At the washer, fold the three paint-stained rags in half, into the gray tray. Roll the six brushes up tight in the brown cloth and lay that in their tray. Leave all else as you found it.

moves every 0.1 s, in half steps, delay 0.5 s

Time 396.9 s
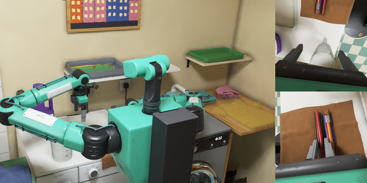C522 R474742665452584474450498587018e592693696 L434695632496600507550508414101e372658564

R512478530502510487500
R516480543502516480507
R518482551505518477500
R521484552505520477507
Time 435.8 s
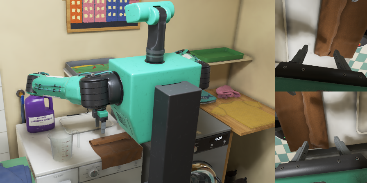C522 R487728676492599494451501587075e571630699 L457729659500600500550500413076e393641601

R501500497
hold
R501498497
hold
R501498497
R501500497500500500497 L501500497500500500497
R501508497 L499508498
R501520497 L499520498500500500497
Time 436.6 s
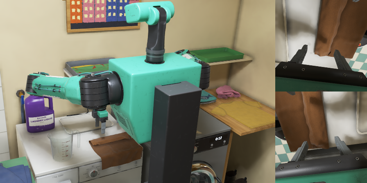C522 R487728676492599494451501587076e571630699 L457729659500600500550500413076e393641601

R501534496501500502500 L498536501
R499544496503500501495e486524496 L498546501
R501546496e484526495 L500546500
R501540496e488524495 L499542498
R502532493501500502500e492520496 L501530496
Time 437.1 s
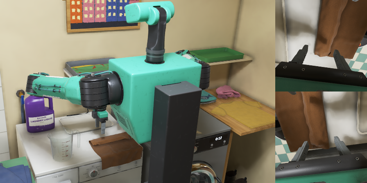C522 R487730676492599494451501587073e571630698 L457730658500600500550500413070e393641601

R504522492 L504522492500502500497
R504514494 L504514494500502500497
R504514492 L503514495
R503512495 L501512496
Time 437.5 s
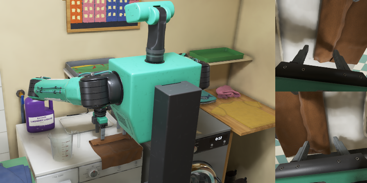C522 R487739675491600495451500587068e569635698 L457739659500600500550500413070e395646601

R501510497 L501512496
L501514496
R501504497 L499516496
L499516498503498501500
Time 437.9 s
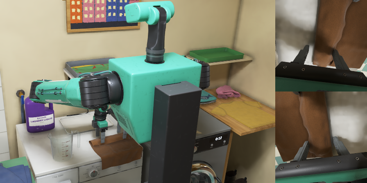C522 R488744674490599495450499587068e568638697 L457744658500600499549500413067e396649601

hold
hold
R500498500
hold
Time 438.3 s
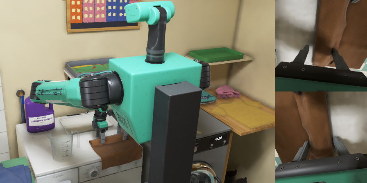C522 R488746674490599495450499587068e568640697 L458745658500600499549499413067e396650601

R499498503
hold
hold
hold
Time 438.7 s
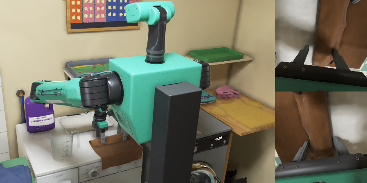C522 R488746673490599495450499587068e568640697 L458745658501600498550498413067e397650601

L499512498
L499506498
L500500500
L499496498505500503504
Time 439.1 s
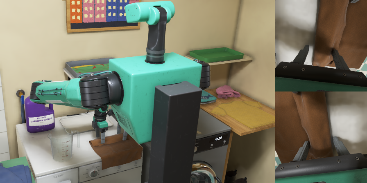C522 R488746674491599495450499587068e568640697 L458745658501600498549498413067e397650601

L501494496
L504494492503500501504
L505496490e501494504
L505498490500500500503
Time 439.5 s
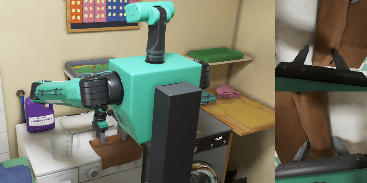C522 R488746674491599495450499587068e568640697 L458745658501600498550498413067e396650601

L504498492
L504498492
hold
hold
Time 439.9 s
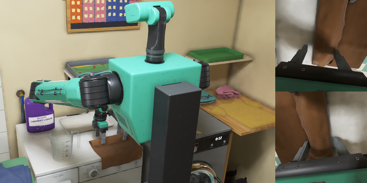C522 R488746674491599495450499587068e568640697 L458744657500600500549500413075e396650601

hold
L500500500
L500502500
L501504497
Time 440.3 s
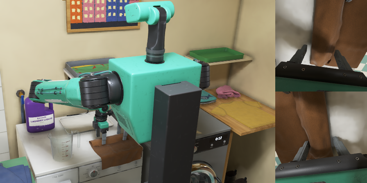C522 R488746674491599495450499587068e568640697 L459744656500600500549500413078e396649601

L501506497
L501508497
L501508497
L499506498
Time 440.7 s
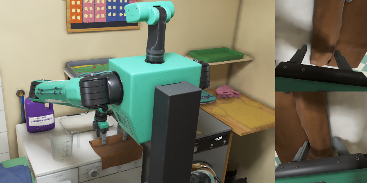C522 R488746674491599495450499587068e568640697 L459744656500600500549500413078e396649601

L500504500502500499500
L502504499
L501502497
hold
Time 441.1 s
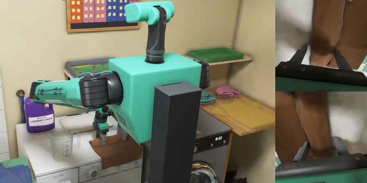C522 R488746674491599495450499587068e568640697 L459746656500600500549500413078e396650601

hold
R501498497500500500497 L499496498500500500495
L499496498500500500488
hold
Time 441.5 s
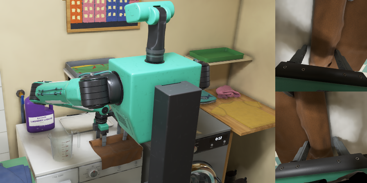C522 R488746674491599495450499587068e568640697 L459747656500600500549500413078e396651601

R501498497500500500494 L501498497500498500493
hold
R501498496499500498496 L501498497500500500494
hold
R501498496
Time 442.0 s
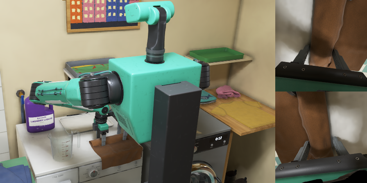C522 R488746674491599495450500587065e568640697 L459747656500600500550500413066e396651600

L499498498
R501498497500500500497 L499498498500500500497
hold
hold
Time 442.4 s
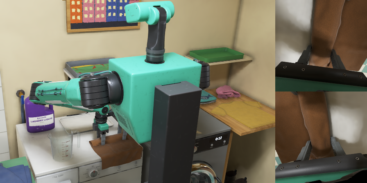C522 R488746674491599495450500587055e568640697 L459747656500600500550500413053e396651600

R501500497
R501500497500500500497 L501498497500500500496
hold
R504498494500500500500
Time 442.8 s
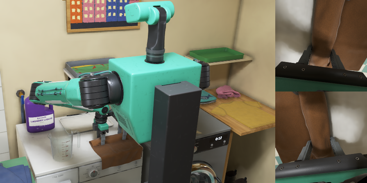C522 R488746673491599495450500587052e568640697 L459747656500600500550500413051e396651600

hold
L505500490
hold
R502500493499500498496 L504500492497500499494
R502500493
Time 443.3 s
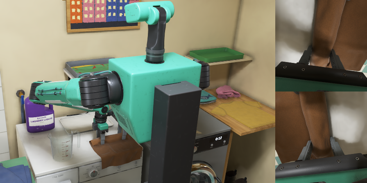C522 R488746674491599495450500587050e568640697 L458747657500600500550500414049e396651600

R502498493
hold
R505498490498500501504 L505500490498502501492
hold
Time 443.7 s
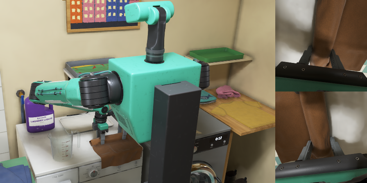C522 R488746674491599495451499587050e568640697 L458746656500600501550501413049e396650600

hold
L506502486497500499500
R508500487
L502502487498500501504
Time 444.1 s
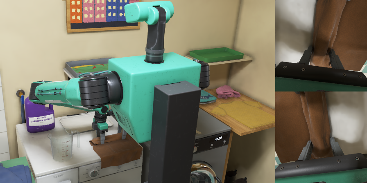C522 R488746674491600496451499587049e568640697 L458746657500600500550500414048e396650600

hold
L501502483
hold
R505500490
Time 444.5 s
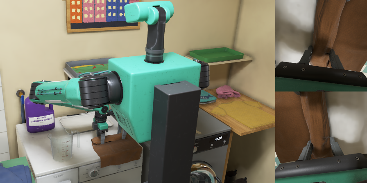C522 R488746675490599496451499587049e568640697 L458746657500600501550501413048e396650600

hold
hold
hold
hold
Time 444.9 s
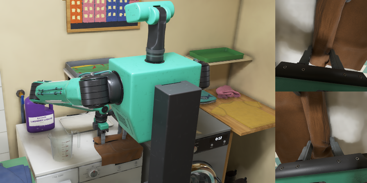C522 R488746674490599496451499587049e569640697 L459746657501600501550501413048e396650600

hold
hold
hold
hold
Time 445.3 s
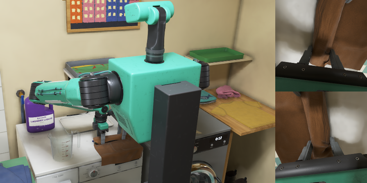C522 R488746674490599496451499587049e568640697 L459746657501600501550501413048e396650600

hold
hold
hold
hold
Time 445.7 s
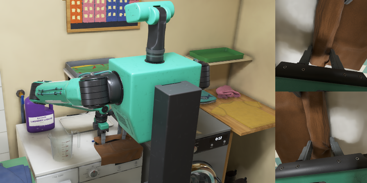C522 R488746674489599495451499587049e568640697 L459746657501600501550501413048e396650600

hold
hold
hold
hold
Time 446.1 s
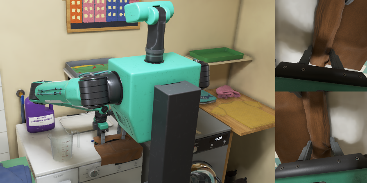C522 R487746674489599495451499587049e568640697 L459746658501600502550501413048e396650600

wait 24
R501498497500500500500 L501498497500500500500
hold
R504498492
hold
hold
R508500487497500497510 L505502482496498499510
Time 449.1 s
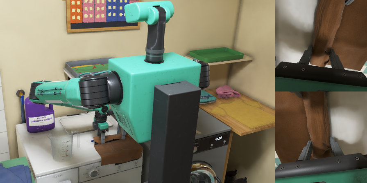C522 R487746674489599495450499587049e568640697 L459746658501600502549501413048e396650600

R515500487496500495509 L505504477
R512500492498500494500 L501504483496498501500
R506502498
L499502498498500501500
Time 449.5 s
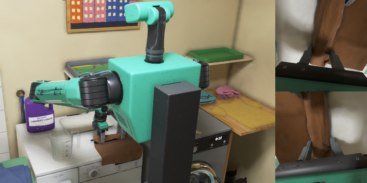C522 R486745675488599496450497587049e569640697 L458746659501600503549502413048e396650601

hold
L501498497
hold
hold
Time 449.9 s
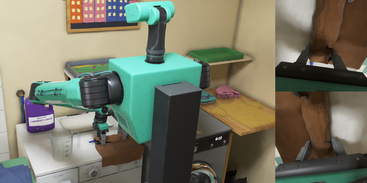C522 R489745673491599495450500587058e569640697 L459746656500600501550500413058e396651600

hold
hold
hold
hold
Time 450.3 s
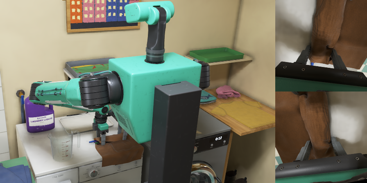C522 R489746673491599495450500587058e568640697 L459747656500600500550500413058e396651600

hold
hold
hold
hold
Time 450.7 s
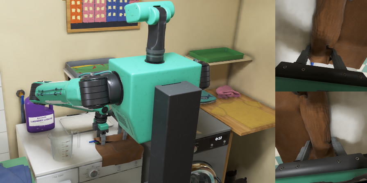C522 R489746673491599495450500587058e568640697 L459747656500600500550500413058e396651600

hold
hold
hold
hold
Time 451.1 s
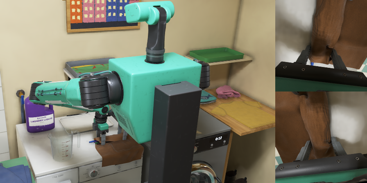C522 R489746673491599495450500587058e568640697 L459747656500600500550500413058e396651600

hold
hold
hold
hold
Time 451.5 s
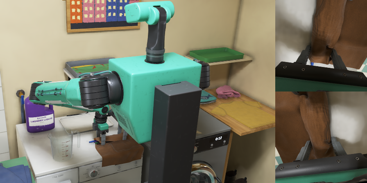C522 R489746673491599495450500587058e568640697 L459747656500600500550500413058e396651600

hold
hold
hold
hold
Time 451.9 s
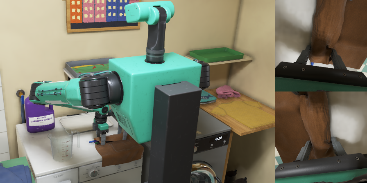C522 R489746673491599495450500587058e568640697 L459747656500600500550500413058e396651600

hold
hold
hold
hold
